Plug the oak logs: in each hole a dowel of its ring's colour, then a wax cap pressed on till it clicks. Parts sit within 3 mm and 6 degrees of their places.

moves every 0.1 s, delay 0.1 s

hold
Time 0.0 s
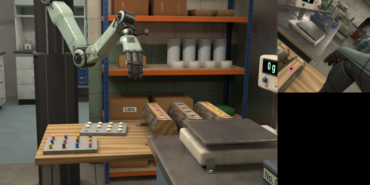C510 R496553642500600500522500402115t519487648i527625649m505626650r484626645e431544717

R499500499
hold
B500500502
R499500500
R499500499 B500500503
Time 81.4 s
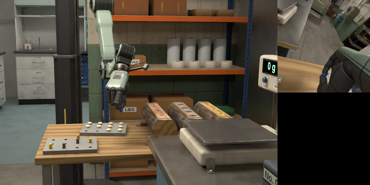C510 R486589623499600500473500404001t522540629i525567631m508554578r486550569e463561730

R551496510500493499500
R551497510500492499500
R551499510501492499500
R551499510501493499500
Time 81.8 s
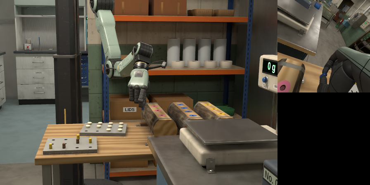C510 R509588627500600500484500401001t522540629i525567631m508554578r486550569e472559730

R551499510500493500500
R551499511500492500500
R552499510500492499500
R551500510500493499500
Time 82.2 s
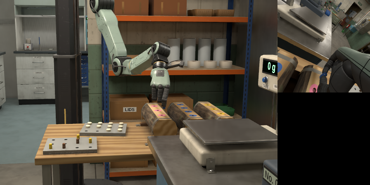C510 R532588632500600500495500400001t522540629i525567631m508554578r486550569e481555729

R550500510500494499500
R549503510500496499500
R546507509
R533512506
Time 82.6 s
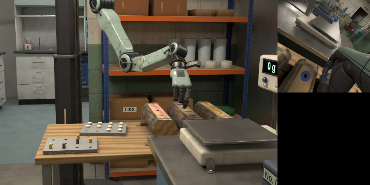C510 R554589636500600501501501400001t522540629i525567631m508554578r486550569e492549728

R518514504
R506509502
R500502500
hold
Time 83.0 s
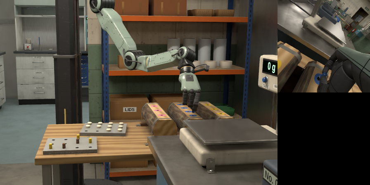C510 R559593637500600500501500400001t522540629i525567631m508554578r486550569e494548728

hold
R500504500
R500507500
R500507500
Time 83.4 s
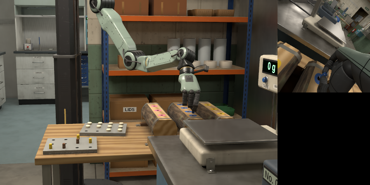C510 R559595637500600500501500400001t522540629i525567631m508554578r486550569e494548729

R500505500
R500505500
R500506500
R500506500
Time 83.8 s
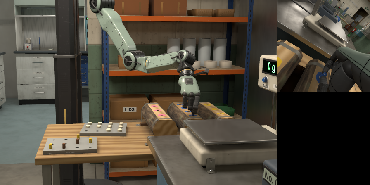C510 R559598637500600500501500400001t522540629i525567631m508554578r486550569e494548729

R499506501
hold
R500501500
hold
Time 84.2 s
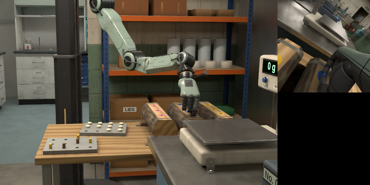C510 R558599637500600500501500400001t522540629i525567631m508554578r486550569e494549729

hold
R500500500t501503499i501498499
R500501500t500501500i500499500
Rt500499500i500501500
hold
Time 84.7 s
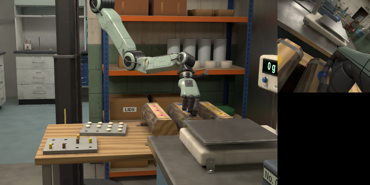C510 R559599637501600500501500400001t522540629i525567631m508554578r486550569e494548729

Rt500499500i500501500
Rt500499500i500501500
R500499500t500497500i499504500
R500496500t500493500i498510500m500499503r500499503
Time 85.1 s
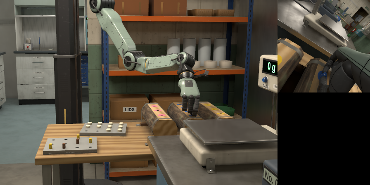C510 R559599637500600500501500400004t522538629i525569631m508554578r486550569e494549729

R499488500t500492501i498512499m500499507r500499506
R496480500t500496500i499507500m500500507r500499507
R481475499500501500500m500500507r500499506
R464476497500503500500t500502499m500500505r500499504
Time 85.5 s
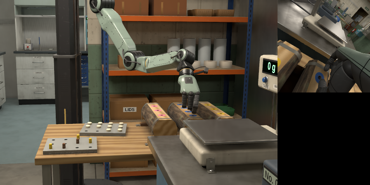C510 R557593637501600500501500400016t522531629i523580631m508553585r486549576e492550729

R452485496500506501500
R446495495500508501500t500501500m500500502r500500501
R445500495500508500500r500500501
R445501495500508500500
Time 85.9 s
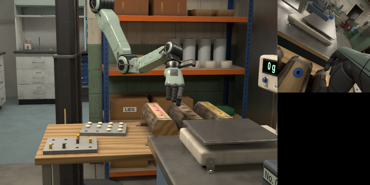C510 R536588635501600499492499400014t522533629i523580631m508552589r486548579e481556732

R445501495501509501500
R445501496501509501500
R446502495500509501500
R446503495500509501500
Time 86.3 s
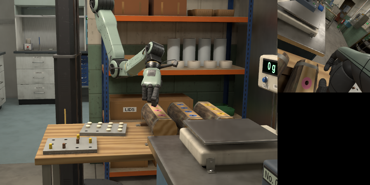C510 R511588633501600500479500402014t522533629i523580631m508552590r486548580e471561734

R446503495500508501500
R445504496500508501500
R446505495500509501500
R446507495500509500500
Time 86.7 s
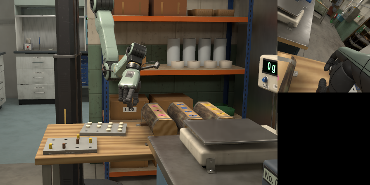C510 R487590631500600500466500406014t522533629i523580631m508552590r486548580e462564736

R447507495500508500500
R447509496500508501500
R447512496500509501500
R448514496500509501500
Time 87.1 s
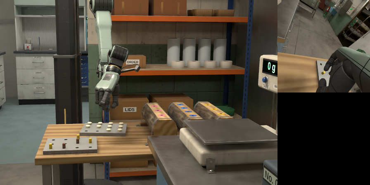C510 R463593629501600500454500411014t522533629i523580631m508552590r486548580e455566737

R449517495500508501500
R451522496500508501500
R458530497500508501500
R466534497499507500500
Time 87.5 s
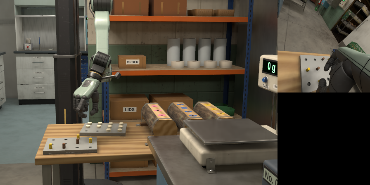C510 R441602627500600500443501418014t522533629i523580631m508552590r486548580e449566738

R479531498499504500500
R491525499
R498514500
hold
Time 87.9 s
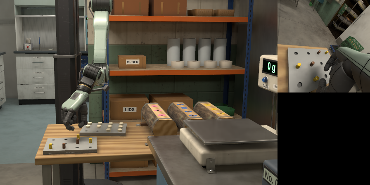C510 R433615627501600500439501421014t522533629i523580631m508552590r486548580e447567739

hold
hold
R502511498t500501500i500498500
R504522497t500505500i501494500
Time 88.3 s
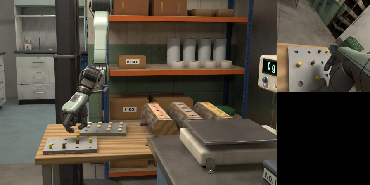C510 R433615626501600500439500420014t522533629i523580631m508552590r486548580e447567739

R503520498
R501513499i501494500
R500506500i500494500
Rt500501500i500494500
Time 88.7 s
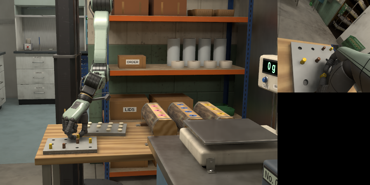C510 R434623626500600500439500420006t522538629i524573631m508552590r486548580e447567739

Rt500502500i501494500
Rt500503500i501494500
Rt500504500i501494499
Rt500501499i500498498m500500499r500500499
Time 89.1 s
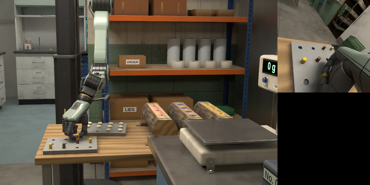C510 R434623626500600500439500420001t522539629i525567632m508552590r486548580e447567739

Rt501503498i501497497m500500496r500500497
Rr500500496
R500499500t501505498i501495498m500500496r500500496
R500493500m500500496r500500497
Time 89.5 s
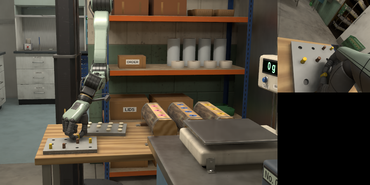C510 R434623626500600500439500420001t522540629i525566631m508552586r486548576e447567739

R501485500m500500496r500500497
R505473502m500500496r500501497
R512464505
R524463510500498500500m500501497r500501497
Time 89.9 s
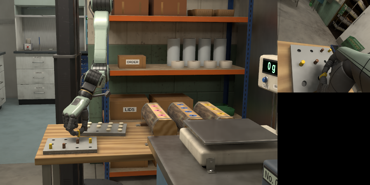C510 R435614626501600499439500421001t522540628i525566631m508553581r486549572e448567739

R534466515501495501500
R540472518501493501500
R544478520501492500500m500500499r500501499
R546482521501491499500
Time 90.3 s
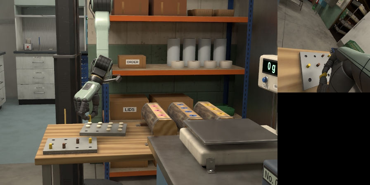C510 R451601633499600499446499416001t522540628i525566631m508554578r486550570e452568744

R547485521501490499500
R548488521501490500500
R548490521501491500500
R548492521501491500500
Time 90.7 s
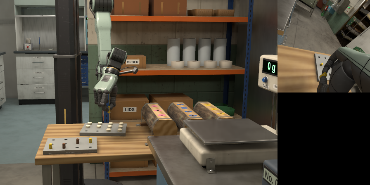C510 R471594642499600499458499409001t522540628i525566631m508553578r486551569e457569748

R549493521501490499500
R549493522500490499500
R548494522500491500500
R549496521501491500500
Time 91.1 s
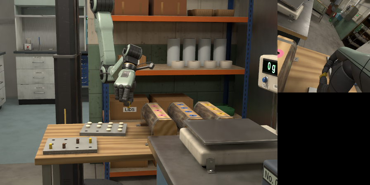C510 R493591651499600499471499404001t522540628i525566631m508553578r486551569e461570751

R549496521501490499500
R548496521501490499500
R548497521500491499500
R549498521500491499500
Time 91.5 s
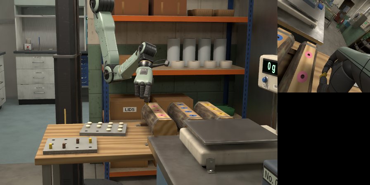C510 R514589660499600500485499401001t522540628i525566631m508553578r486551569e467569753

R549498521501491500500
R549498521501491500500
R548499521501491499500
R548499521500490499500
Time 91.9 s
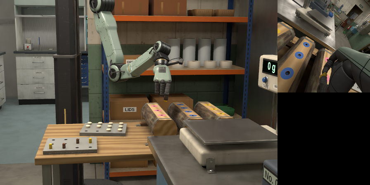C510 R536588670499600500499500400001t522540628i525566631m508553578r486551569e476567753

R548499522500490499500
R548499522500491499500
R548500521500491499500
R548500521501491499500
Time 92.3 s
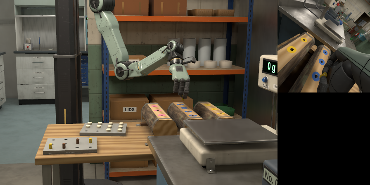C510 R557588679499600499513499401001t522540628i525566631m508553578r486551569e485564753

R548501521501493499500
R546504520500496500500
R542507519
R530511513
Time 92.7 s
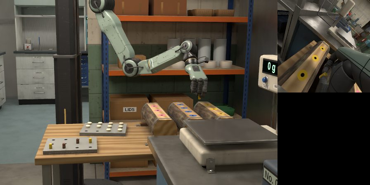C510 R578589688499600500522500402001t522540628i525566631m508553578r486551569e496558754

R517514507
R506510503
hold
R499500500500500499500
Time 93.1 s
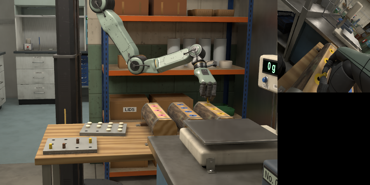C510 R585594691499600500522500402001t522540628i525566631m508553578r486551569e499557754

hold
R500501500
R500503499
R500505499
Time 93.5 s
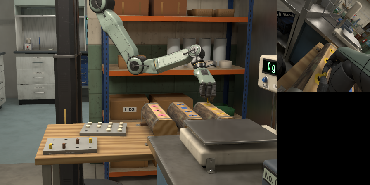C510 R585594691500600500522500402001t522540628i525566631m508553578r486551569e498557755

R500505500
R499505500
R500505500
R500506500
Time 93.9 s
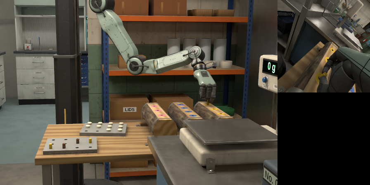C510 R585597691500600500522500402001t522540628i525566631m508553578r486551569e498558755

R500506500
R500506500
R500504500
hold
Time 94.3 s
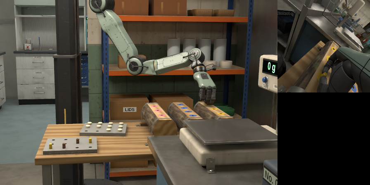C510 R585599691500600500522500402001t522540628i525566631m508553578r486551569e497558755

hold
Rt500503499i500497498
R500501500t500501500i500499500
Rt500499500i500501500
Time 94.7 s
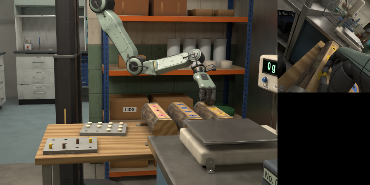C510 R585599691500600500522500402001t522540629i525566631m508553578r486551569e497558755

hold
Rt500499500i500501500
Ri500502500
R500500500t500497499i499504500
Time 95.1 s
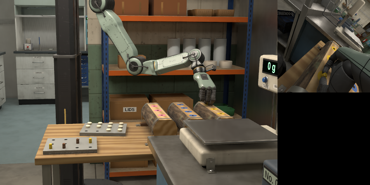C510 R585600691500600500522500402003t522538629i525567631m508553578r486551569e497558755

R500497500t501493500i499510500m500499503r500499503
R499489500t500491501i498516500m500499507r500499506
R497480498t500496500i499510500m500499508r500499507
R485475491i499503500m500500507r500499506
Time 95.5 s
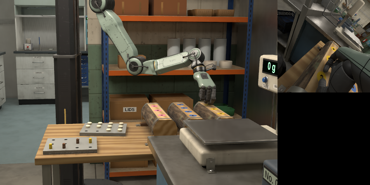C510 R585596691500600500522500402017t522530629i523580631m508552583r486549574e497558755

R471476483500502500500t500503500m500500505r500499504
R460485478500505500500t500503500
R455494475500507500500r500500501
R454499474500509501500r500500501
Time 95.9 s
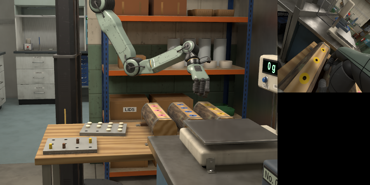C510 R571588683501600500517500401015t522532629i523580631m508552589r486548579e490561752

R454500474500509501500
R454501474500509501500
R454501474500509501500
R454501474500509500500
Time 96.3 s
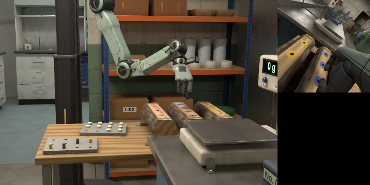C510 R551588672500600500504500400014t522533629i523580631m508552589r486548580e481564750

R454500474500509500500
R454502475500509501500
R455502475500509501500
R455502474500509501500
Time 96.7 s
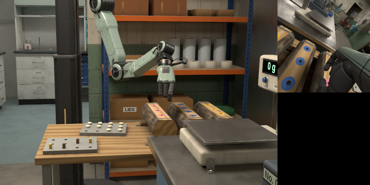C510 R530589660500600501490501401014t522533629i523580631m508552589r486548580e474566748

R454502474499509501500
R454503474499509501500
R454503475500509500500
R455504475500509500500
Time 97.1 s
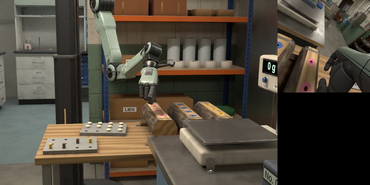C510 R509590649500600501476501403014t522533629i523580631m508552589r486548580e468567745

R455505474499509501500
R455506474499509501500
R455506475499509501500
R455508475500509500500
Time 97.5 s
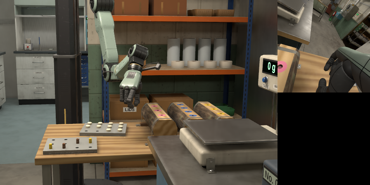C510 R489592638500600500463501407014t522533629i523580631m508552589r486548580e463566740

R455509475500509500500
R455511475499509501500
R456513475499509501500
R457517476499509501500
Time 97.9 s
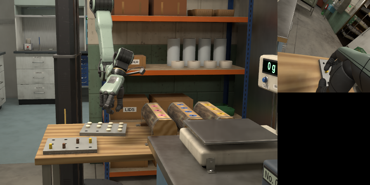C510 R469597627500600501451501413014t522533629i523580631m508552589r486548580e458564733

R459520477499508500500
R463526480499507500500
R469530483499506501500
R481529489
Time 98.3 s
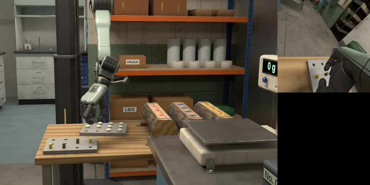C510 R451607617501600501441501419014t522533629i523580631m508552589r486548580e453561728

R493523495
R499513499
hold
hold
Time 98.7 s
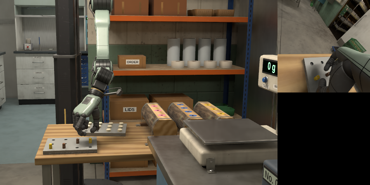C510 R447615615500600500440500420014t522533629i523580631m508552589r486548580e452561727

hold
hold
R503511498t500502500i501496500
R505521497t500504500i501495500
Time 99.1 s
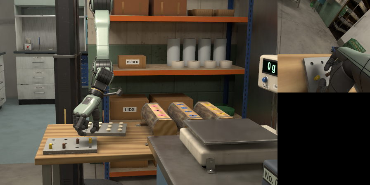C510 R448617614500600500440500420013t522533629i523579631m508552589r486548580e453560727

R504520498i501495500
R501513500t500503500i500495500
R500507501i500495500
Rt500502500i501495500
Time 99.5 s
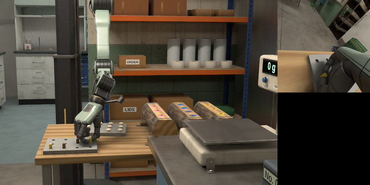C510 R449624614500600500440500420006t522538629i524573631m508552589r486548580e453560726

Rt500502500i501495500
Rt500503500i501495500
Rt500504500i500495500
Rt500500499i500499499
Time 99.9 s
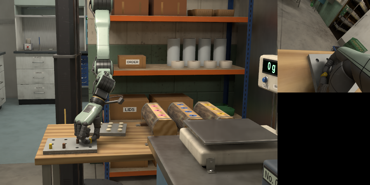C510 R449623614500600500440500420001t522540629i525567631m508552589r486548580e453560726

Rt500502498i500498498m500500498r500500498
R500500500t500503498i500497498m500500496r500500496
R500499500t500504499i500496499
R500493500m500500496r500500496
